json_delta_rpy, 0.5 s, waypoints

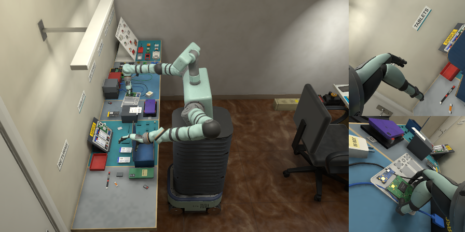R 514 -421 5, -12 0 -99, 9 100 -1, 29, tips 13 11 91, 13 69 92, 6 37 54. L 424 395 275, 56 6 -83, -82 17 -55, 81, tips 13 10 103, 18 -89 104, 3 -89 105. Base. Camera 186 1482 1450, -1 -75 -66, -100 1 0

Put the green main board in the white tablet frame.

{"right": {"position": {"x": -0.1, "y": -0.5, "z": -0.7}, "grip": 0.38, "thumb": {"thumb_x": -0.2, "thumb_y": -1.5, "thumb_z": 0.0}, "index": {"index_x": 0.1, "index_y": 1.0, "index_z": 1.5}, "middle": {"middle_x": 0.0, "middle_y": -0.2, "middle_z": -0.2}}, "left": {"position": {"x": 0.0, "y": -0.2, "z": 0.0}}, "base": {"forward": 0.0, "left": -0.1, "turn_left": 0.0}}
